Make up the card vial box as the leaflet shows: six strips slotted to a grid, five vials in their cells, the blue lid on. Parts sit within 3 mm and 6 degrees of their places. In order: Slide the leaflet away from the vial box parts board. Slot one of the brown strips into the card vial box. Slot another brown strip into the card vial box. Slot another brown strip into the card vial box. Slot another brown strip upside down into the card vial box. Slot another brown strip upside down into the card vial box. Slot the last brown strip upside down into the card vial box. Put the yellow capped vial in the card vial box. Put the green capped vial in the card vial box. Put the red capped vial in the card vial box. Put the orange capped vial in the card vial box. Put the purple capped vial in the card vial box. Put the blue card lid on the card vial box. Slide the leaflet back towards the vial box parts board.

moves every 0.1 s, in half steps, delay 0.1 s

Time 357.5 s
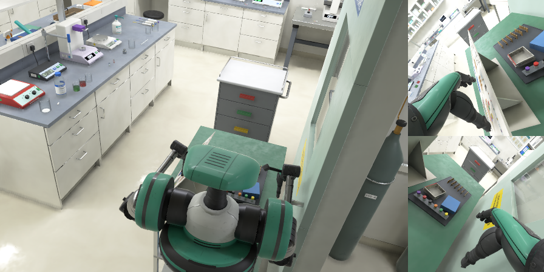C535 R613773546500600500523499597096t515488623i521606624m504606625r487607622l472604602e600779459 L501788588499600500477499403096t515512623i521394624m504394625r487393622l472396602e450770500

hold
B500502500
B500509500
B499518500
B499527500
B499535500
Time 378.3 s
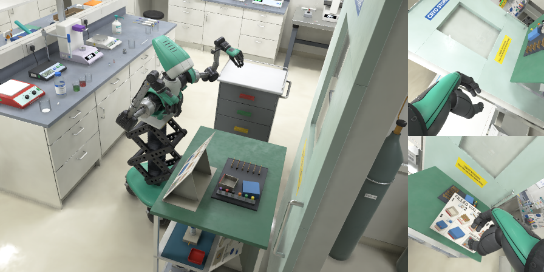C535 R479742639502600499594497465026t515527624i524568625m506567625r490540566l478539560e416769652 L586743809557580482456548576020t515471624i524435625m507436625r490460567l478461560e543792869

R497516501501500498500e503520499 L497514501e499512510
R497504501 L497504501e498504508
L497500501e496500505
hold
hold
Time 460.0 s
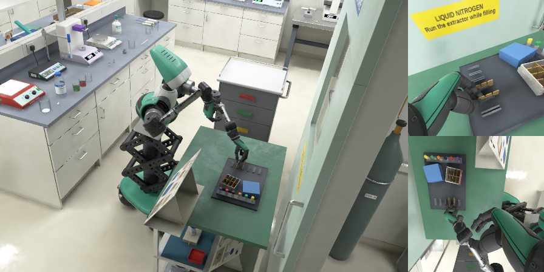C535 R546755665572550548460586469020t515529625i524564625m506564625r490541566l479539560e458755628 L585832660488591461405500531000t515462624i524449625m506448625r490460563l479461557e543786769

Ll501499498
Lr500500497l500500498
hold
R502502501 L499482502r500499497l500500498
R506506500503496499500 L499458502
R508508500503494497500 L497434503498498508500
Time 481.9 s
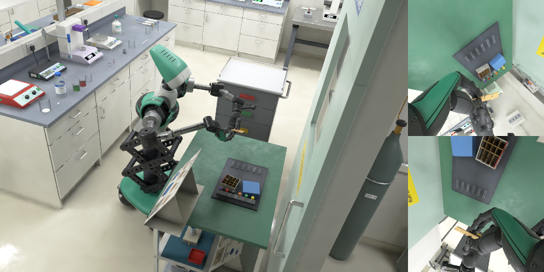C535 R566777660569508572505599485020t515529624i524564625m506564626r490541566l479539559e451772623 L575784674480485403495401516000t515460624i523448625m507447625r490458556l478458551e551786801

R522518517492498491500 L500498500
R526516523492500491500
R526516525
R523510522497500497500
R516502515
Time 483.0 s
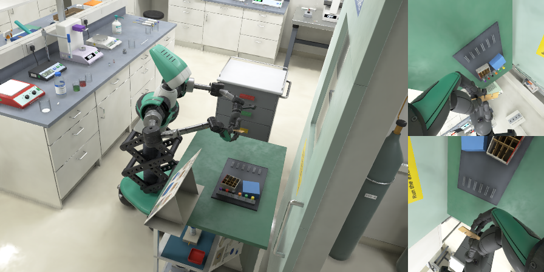C535 R574781666569508572511597479015t515531624i524563625m506561625r490541566l479539559e456769624 L575784674480485403495401516000t515460624i523448625m507447625r490458556l478458551e551786800

Rt500505500i500495500m500496500
Rt500504500i500495500m500496500
Rt500504500i500495500m500496500
Rt500505500i500495500m500495500
Rt500499500i500495500m500495500
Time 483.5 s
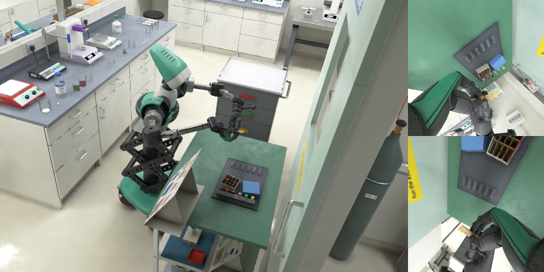C535 R574781666569508572511597479004t515537625i524555626m506556626r490541566l479539559e456769624 L575784674480485403495401516000t515461624i523449625m507447625r490458556l478458551e551786801

Rt500499500i500495500m500494500 Lt501491497i499505498r500499500
Rt500505498i499499499m500497498
Rt501511497i499498498m500496497r500500498l500500498
Rt501515496i499497498m500495496r500500497
Rt501512496i499496498l501500497
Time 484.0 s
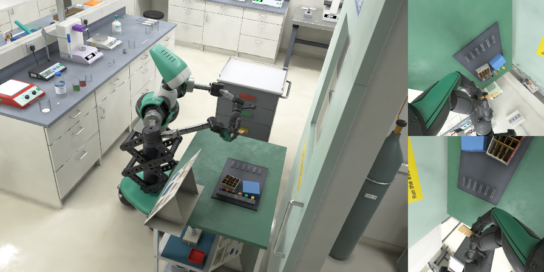C535 R574781666569508572511597479000t515539624i523552625m506555626r490541564l478539558e456769624 L575783674480485403495401516000t515461624i524450625m507447625r490457556l478458551e551786801

Ri499494498m499494497r500500497 Lt501493498i499503499m499504498
Rr500500497l501501498 Lt500497499i500501500m500501499
Rl500500498 Lt500501500i500499500m500499500
Rt501510497m500495498r500500497l500500498 Li500498500
Rl500500498 Lt501501500i500496500m500498500
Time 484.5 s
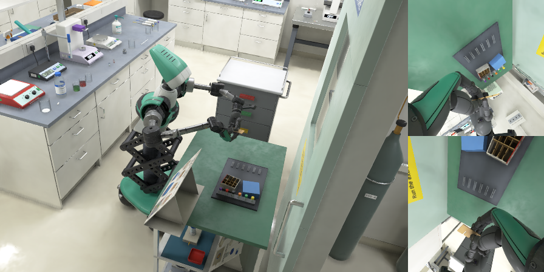C535 R574781666569508572511597479000t515540624i524552625m506554625r490541561l479540555e456769624 L575784674480485403495401516000t514463624i523450624m507445625r490457556l478458551e551786801

Ri498494497r500501497l500501498 Lt501502500i500495501m500498500
Lt501506500i501490501m500494500r500501501l500501501
L498500499t500507500i501486501m500490500r500500503l500500503
Rr499501498l500501498 Lt500505500i501483501m500492500r500501504l500501504
Li501483502m500496501r500503505l501502506
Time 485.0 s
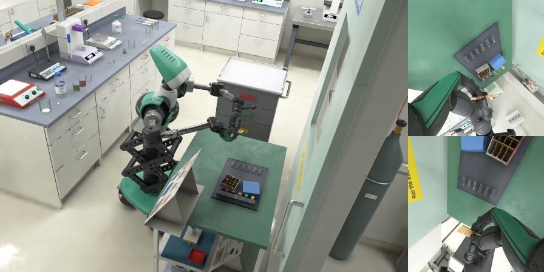C535 R574782666569508572511597479000t515540624i523552625m506555625r490542557l479541552e456769624 L575783674480485403495401516017t515470624i523441623m507436625r490458559l478458554e551786801

Lr500502506
Li500501501l500500502
R499500497497500501500 Li500505500r500499503l500500502
R498506485491500510500 L501500509i500506500r500500502
R497512468481498519500 L503502516
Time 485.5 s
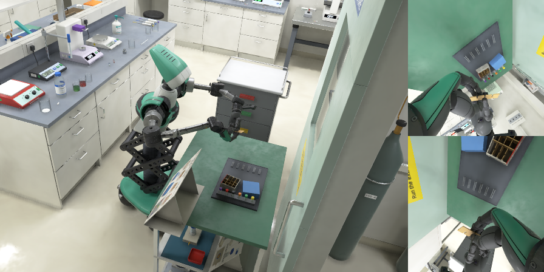C535 R574782665569511572508597477000t515540624i523552624m506554625r490542556l478541551e457768624 L575784675480485403495401516021t515471624i524434625m507435626r490459565l478460559e551786801

R499520449472496531500 L506502523l501501501
R499524437463496539500 L505502525m499501499
R499528430457494545500 L506502529
R499530429454494548500e566452529 L505500531
R502532427454494548500e572450537 L506496535
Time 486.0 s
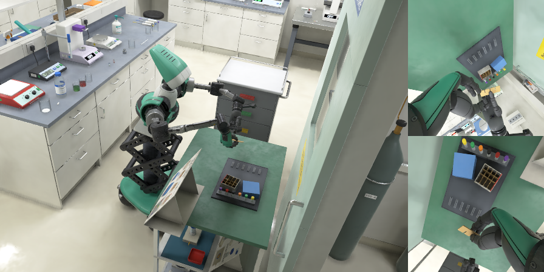C535 R573791648553556564479582447000t515540624i523552625m506553625r490542556l478541551e469759628 L576784681480485403495401516020t515471624i524436625m506436625r490460566l479461560e551788807

R502532427454496548500m500497499r500501500 L507496540e498498533
R501534429454496548500 L507494540e496498534
R501536429454494548500 L507492538e497498530
R501538429452494548500 L504494533
R503540430452494548500 L506496529
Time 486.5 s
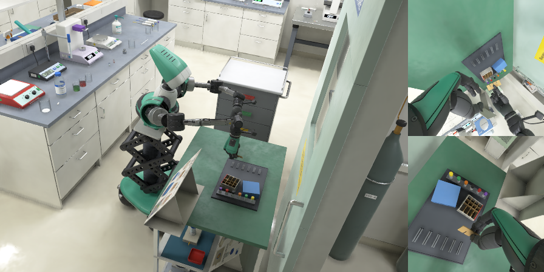C535 R571801628518592535455539419000t515540624i523552625m506554625r490543556l478541551e490752640 L578783691480485403495401516020t515471624i524436625m506436625r490460566l479461560e550788815

R503550436457494543500 L505494525
R502560446463496539500 L504496520
R501562465473498525500 L503496516
R501552484486498512500 L500496513
R500532492 L500498508
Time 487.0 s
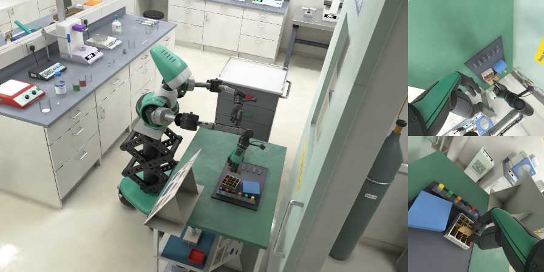C535 R571815616490599509452503412000t515540624i523552625m506554625r490543556l478541551e504760649 L579782696480485403495401516020t515471624i524436625m506436625r490460566l479461560e549788819

R499510497
hold
hold
R501508503494504506500
R501516503490508514500
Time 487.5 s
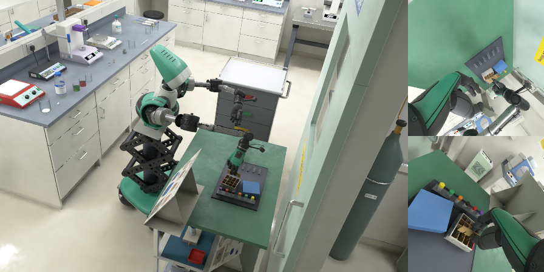C535 R571817615488599507452500413000t515540624i523552625m506554625r490543556l478541551e505761650 L579782697480485403495401516020t515471624i524436625m506436625r490460566l479461560e549788819

R501520503487508515500
R499516502490506514500
R497508501493504508500
hold
hold
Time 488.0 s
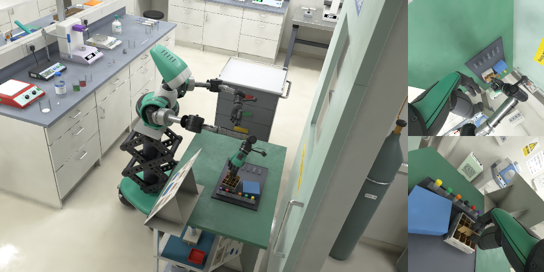C535 R571820615479598500448489415000t515540624i523552625m506554625r490543556l478541551e511766656 L579782697480485403495401516020t515471624i524436625m506436625r490460566l479461560e549788819

hold
R502500501501502503500
R501502503501502504500
R501506503501502504500
R498508499
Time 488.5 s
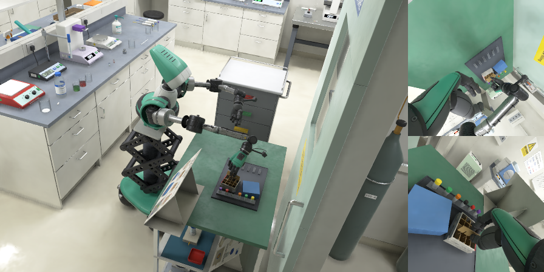C535 R571821616477597501447488416000t515540624i523552625m506554625r490543556l478541551e513769658 L579782697480485403495401516020t515471624i524436625m506436625r490460566l479461560e549788819

R500508500t502510496m500497499
R501506498
R503504499
R503504499499500497500
R500504500494500492500
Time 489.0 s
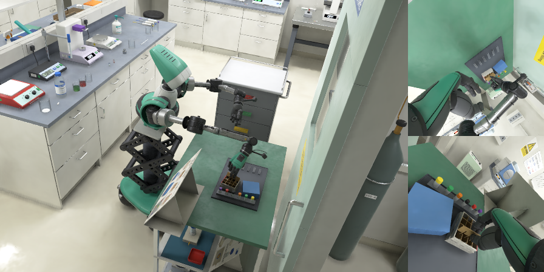C535 R571823615477597501447488416000t515540624i523552625m507554625r490543556l478541551e514770659 L579782697480485403495401516020t515471624i524436625m506436625r490460566l479461560e549788819

R496504501492500485500e469478459
R493504502491500482500 L498498499
R493506502492500485500
R494508505495500490500
R496508505498500493500
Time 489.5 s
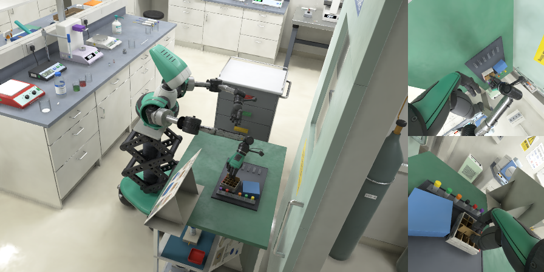C535 R570825616489599494446489417000t515540624i523552625m507554625r490543556l478541551e506765650 L579782697480485403495401516020t515471624i524436625m506436625r490460566l479461560e549788819

R497506501
R498504499
hold
hold
R500502500499504504500
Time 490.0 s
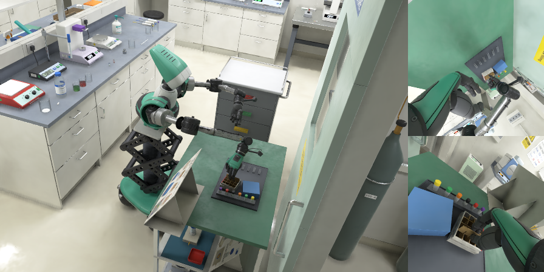C535 R570826616491599494445490417000t515540624i523552625m507554625r490543556l478541551e505765649 L579782697480485403495401516020t515471624i524436625m506436625r490460566l479461560e549788819

R502504501500508506500
R504504501501508504500
R502504501
hold
hold
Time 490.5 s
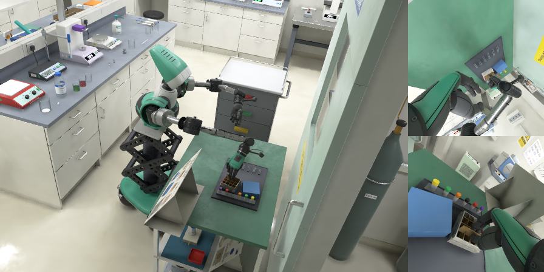C535 R570826616488599494442488419000t515541623i523552625m507554626r490543556l478541551e508767652 L579782697480485403495401516020t515471624i524436625m506436625r490460566l479461560e549788819

Rt500497499i500502500m500503500
Rt501498499
Ri500502500m501503500
Rt501495500i500502500m501502500
Rt501492501m501500500
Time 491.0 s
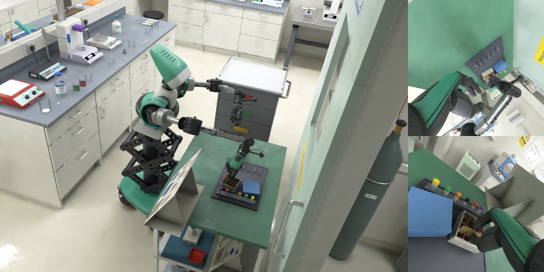C535 R570826616488599494442488419002t516539622i523555625m508558626r490543556l478541551e508767652 L579782697480485403495401516020t515471624i524436625m506436625r490460566l479461560e549788819

Rt501490502m500499500
Rt501493502i500499500
Rt501497502
Rt501501501
Rt501502501
Rt500502501
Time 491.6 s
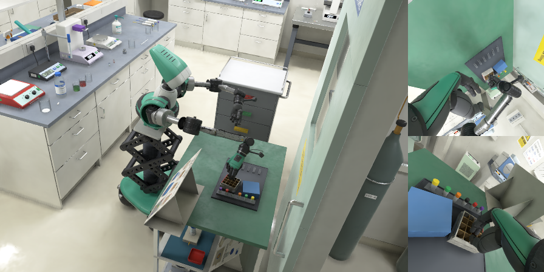C535 R571826616488599494442488419004t517537623i523555625m508557626r490543556l478541551e508767652 L579782697480485403495401516020t515471624i524436625m506436625r490460566l479461560e549788819

hold
R498502499t499498501 L501500503501502498500t500502500i500498500m501499500
R498490499t499495501 L511502520503508490500
R499476497t499493501 L520506542507516479500m500499500
R501458498499498502500t499495500i500501500m499500500 L532508564510524468500
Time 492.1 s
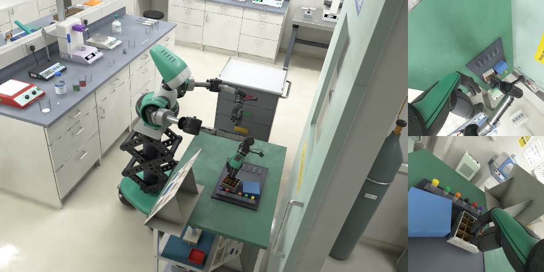C535 R570825616488599495442488419005t516535624i523555625m508557626r490543556l478541551e508767652 L580783699476488404491402515023t515472624i524434625m507435625r490460566l479461560e549788820

R501448496500494500500t499499500i499501501m499501500 L538510581512530460500
R502444486500484500500i499502501 L542512593516534455500
R503442471498474499500m499501500e477462487 L544512595517538453500e497476516
R503444463500466500500i499501500 L544512595517538451500
R502446461500462500500 L544512595517538451500
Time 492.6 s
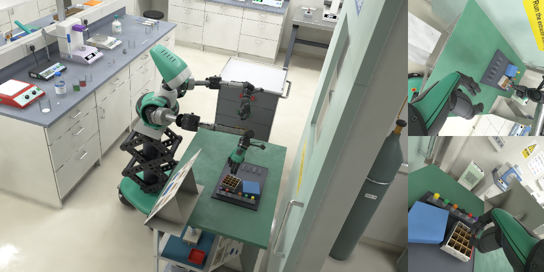C535 R571811612488599492454488412009t515533624i522557626m506558626r490543556l478541551e505760650 L590787722449514415458410510023t515473624i524434625m506434625r490460566l479461560e548786825

R504448461500460500500i499500500m499501500 L541512597517538451500
R504448459500460500500e461484471 L541512597517538451500
R504448459500460500500e465488472 L542512595517536451500
R504448459498462499500m499500500e462492474 L540512594517536451500
R504448459498460499500e464494474 L539512596517538451500
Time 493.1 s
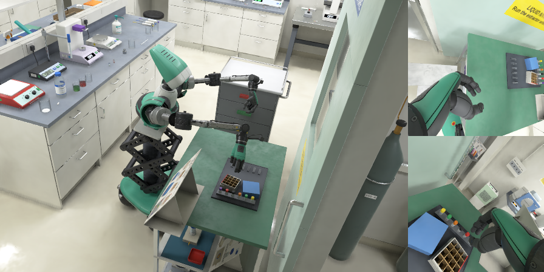C535 R572798601491599489488488401010t515533624i521557626m505559626r490543556l478541551e496754644 L600792749438551440428433518023t515473624i524434625m506434625r490460566l479461560e547781828

R504448459500460500500e465498477 L537514595515538450500
R504448459500460500500 L537514595515538450500
R504450459501462498500 L537514595517538451500
R504448459501462498500 L536514595517538451500e479492540
R502450461500462500500 L534516594517536451500e476498545
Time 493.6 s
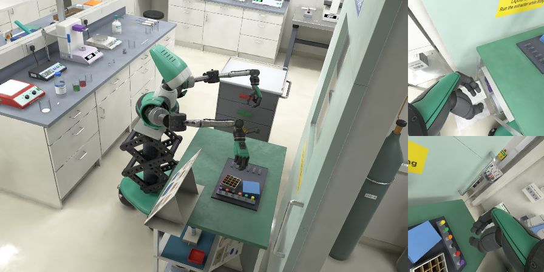C535 R574784590496599487524488404010t515533624i521557626m504559626r490543556l478541551e488753638 L611797775452583470415465538024t515473624i524434625m506434625r490460566l479461560e544779835

R501450463500462500500 L534516594517536451500
R502456465501466498500 L534516594515538452500
R503464470501472498500 L531516589514536454500
R503470476498476499500 L527514582515530459500
R503474482498480499500 L522512565512524468500
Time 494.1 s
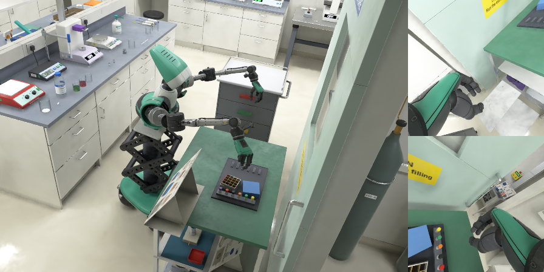C535 R575773581500599487551488415010t515533624i521557626m504559626r490543556l478541551e485752637 L621802801486599494422493562024t515473624i524434625m506434625r490460566l479461560e537780847

R500480485500486500500 L516508549508518475500
R500490492500492500500 L509504526504510487500
hold
hold
hold
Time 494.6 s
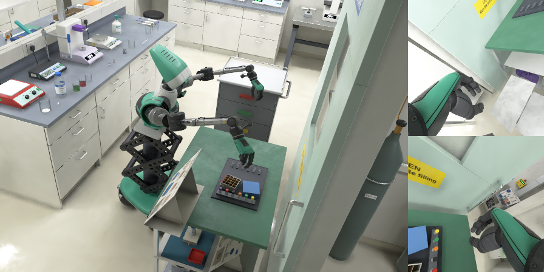C535 R575770579501599486559488420010t515533624i521557626m504559626r490543556l478541551e487752638 L624803809500600500429500570024t515473624i524434625m506434625r490460566l479461560e533782851

B500499500
B499496498
B497489496
B495481493
B492474490
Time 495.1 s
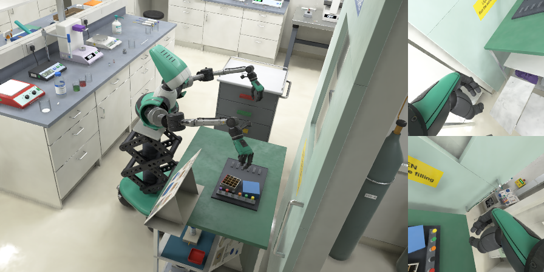C535 R573769576501599485558488420010t515533624i521557626m504559626r490543556l478541551e485752636 L623804806500600499429500571024t515473624i524434625m506434625r490460566l479461560e533782849

B490467487
B488461484
B487455482
B486451480
B485447479
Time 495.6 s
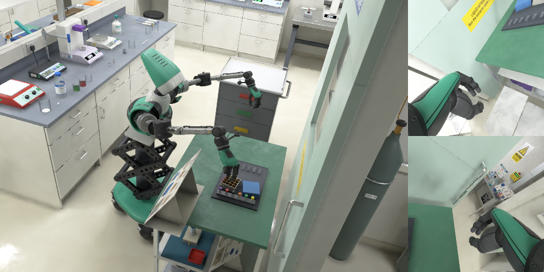C535 R552770551500599486554488417010t515533624i521557626m504559626r490543556l478541551e469752618 L615803778500600500433500575024t515473624i524434625m506434625r490460566l479461560e528782828

B483444478
B482442478
B482442477
B483443477
B484445478
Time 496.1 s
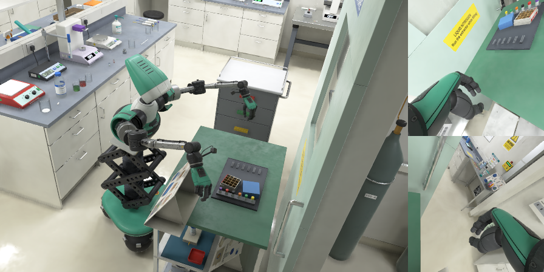C535 R518770517499599486547488412010t515533624i521557626m504559626r490543556l478541551e442752591 L600803738500600500440500580024t515473624i524434625m506434625r490460566l479461560e517782796

B485448479
B486452481
B487457483
B489463485
B491469488
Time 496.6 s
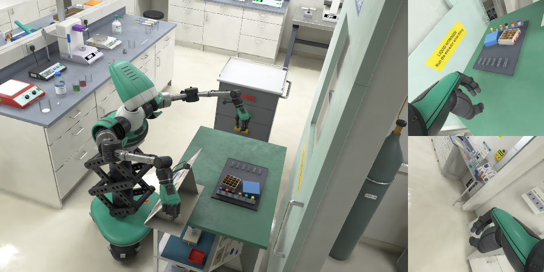C535 R485770488499599486540488409010t515533624i521557626m504559626r490543556l478541551e412752565 L583803702500600500446500584024t515473624i524434625m506434625r490460566l479461560e504782763

B493476491
B495484494
B498492496
hold
hold
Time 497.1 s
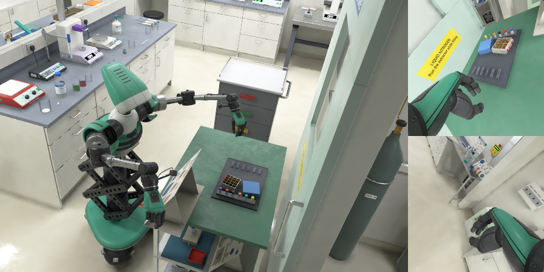C535 R476770480498599486538488408010t515533624i521557626m504559626r490543556l478541551e404752559 L578803692500600500448500585024t515473624i524434625m506434625r490460566l479461560e501782755

hold
hold
hold
hold
hold
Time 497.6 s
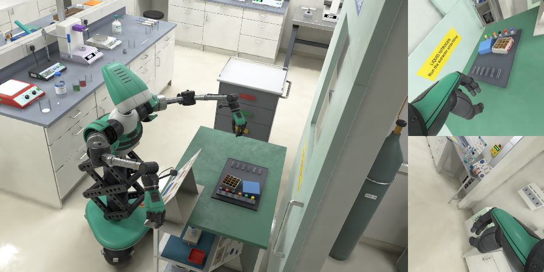C535 R476770480498599486538488408010t515533624i521557626m504559626r490543556l478541551e404752559 L579803693500600500448500585024t515473624i524434625m506434625r490460566l479461560e501782755

hold
B501500495
B503500484
B506501469
B509501455
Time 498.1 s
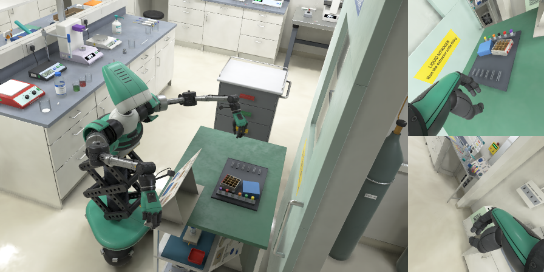C535 R468770477497599486534488407010t515533624i521557626m504559626r490543556l478541551e400752559 L580803684500600500452500587024t515473624i524434625m506434625r490460566l479461560e505782750

B512501443
B513502435
B514502428
B515502425
B515501425
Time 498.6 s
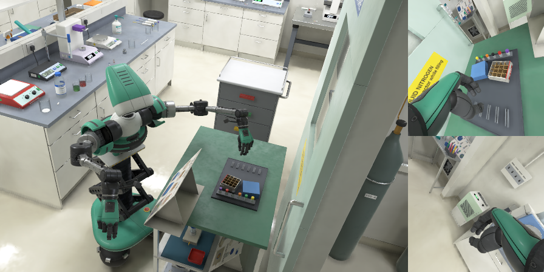C535 R424770462494599487511488401010t515533624i521557626m504559626r490543556l478541551e377752558 L582803637500600500474500597024t515473624i524434625m506434625r490460566l479461560e525782719

B514501429
B513501437
B511502447
B508501459
B505501473
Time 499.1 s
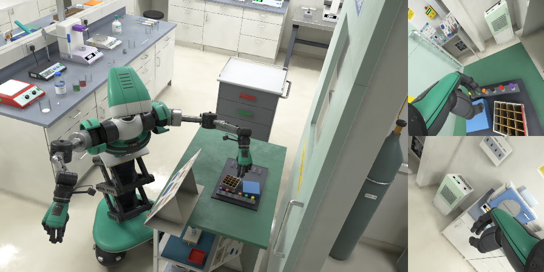C535 R382770458492599489490488401010t515533624i521557626m504559626r490543556l478541551e357752562 L574803595500600500495500600024t515473624i524434625m506434625r490460566l479461560e535782687

B502500488
hold
hold
hold
hold
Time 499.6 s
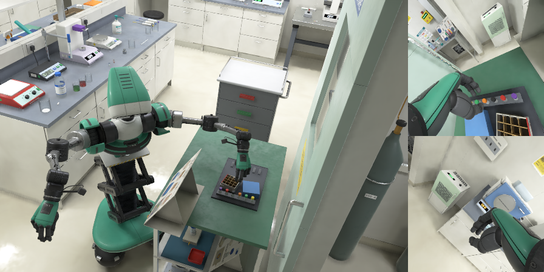C535 R378770458491599489487488402010t515533624i521557626m504559626r490543556l478541551e355752563 L572803591500600500497500600024t515473624i524434625m506434625r490460566l479461560e536782684

L520510489500494500500
L542522480500486500500
L564536468500478500500
L581546460500474500500
L581554460500474500500
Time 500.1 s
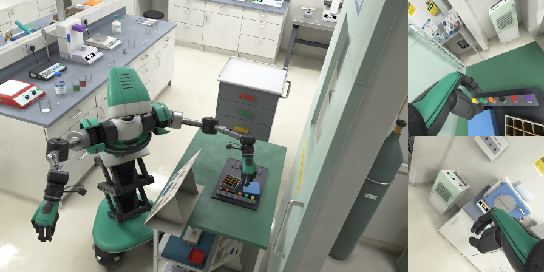C535 R378770458491599489487488402010t515533624i521557626m504559626r490543556l478541551e355752562 L582809587499600500486500599024t515473624i524434625m506434625r490460566l479461560e535782678

L572554464500478500500
L547550477501484498500
L523544488
L511528497499496497500
hold
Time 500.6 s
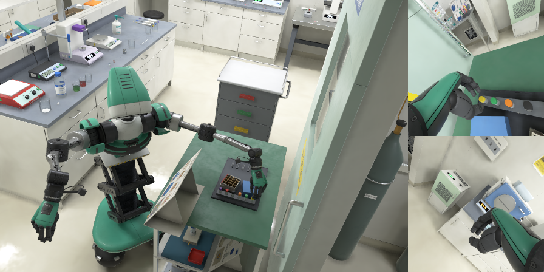C535 R378770458491599489487488402010t515533624i521557626m504559626r490543556l478541551e355752562 L595822580499600501472499596024t515473624i524434625m506434625r490460566l479461560e530783660

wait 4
L500498500
hold
hold
L498510499
L498520499
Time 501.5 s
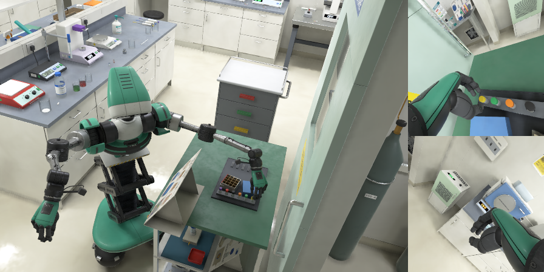C535 R378770458491599489487488402010t515533624i521557626m504559626r490543556l478541551e355752562 L596823580499600500472500596024t515473624i524434625m506434625r490460566l479461560e531783660

L498524499
L498520499
L498512499
hold
hold
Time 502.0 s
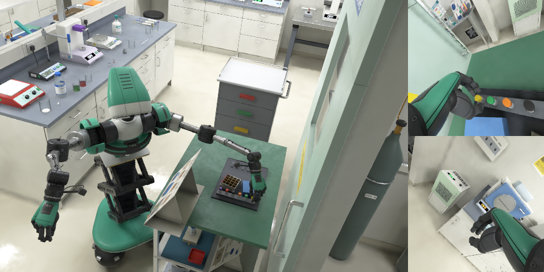C535 R378770458491599489487488402010t515533624i521557626m504559626r490543556l478541551e355752562 L595827580499600500472500596024t515473624i524434625m506434625r490460566l479461560e531786661

hold
Lt500495500i500505500m500504500
hold
Lt500495500i500505500m500504500
Lt500496500i500506500m500504500
Lt500496500i500505500m500504500
Lt500496500i500506500m500504500
